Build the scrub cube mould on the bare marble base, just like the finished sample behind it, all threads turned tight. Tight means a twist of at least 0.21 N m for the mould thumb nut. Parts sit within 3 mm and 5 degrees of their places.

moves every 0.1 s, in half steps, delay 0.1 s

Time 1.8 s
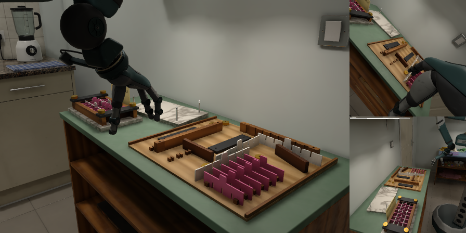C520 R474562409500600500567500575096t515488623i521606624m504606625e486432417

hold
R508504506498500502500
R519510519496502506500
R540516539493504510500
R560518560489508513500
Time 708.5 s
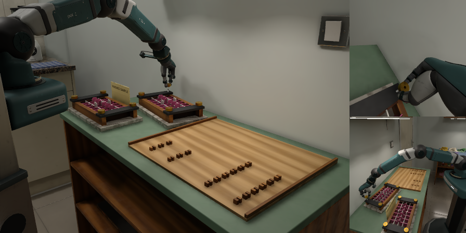C520 R490587608500600500551500586012t515526624i515561626m506545563e437498513

R500512500
R500508500
R500506500
R500506500
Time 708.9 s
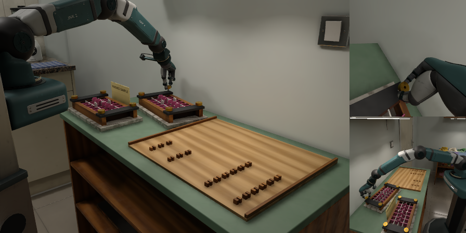C520 R490590608500600500551500586012t515526624i515561626m506545563e438499513

R500508500
R500510500
R500510500t502513497
R500508500
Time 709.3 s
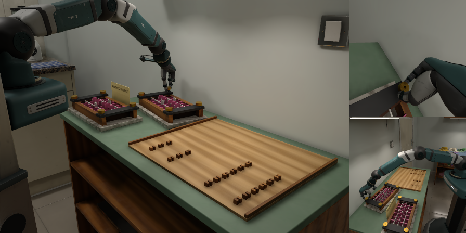C520 R490592608500600500551500586012t515526624i515561626m506545563e438500513

hold
hold
R498502496507518510500
R498500492517536521500
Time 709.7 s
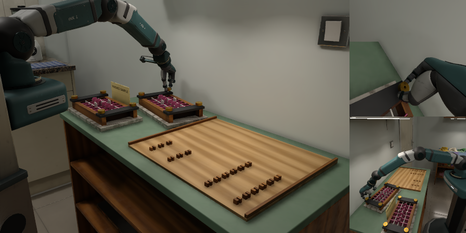C520 R490592608499600500552500585012t515526624i515561626m506545563e438501513

R500502492520544525500
R500502492522544525500
R500502492527544524500
R501504490531544524500
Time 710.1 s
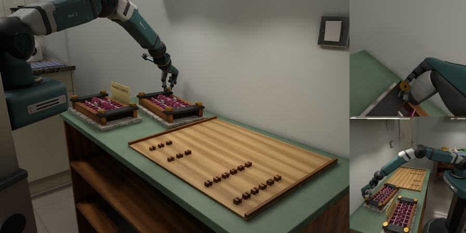C520 R490592607484596521578499563011t514528624i515563627m506545563e438496511

R499504490537544524500
R499504490539542522500
R498504492527526514500t504511497i502484495
R498502496510510507500
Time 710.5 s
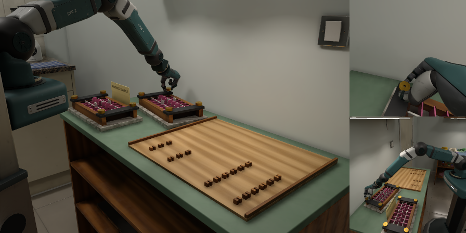C520 R490592607480585548592499539011t515528624i515564627m506545563e439493510

hold
hold
R500498500500500500500
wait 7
Ri502485496
R500500500t502505499i501493498
Rt500499500i500501500
Rt500498500i500502500
Rt500496500i500504500
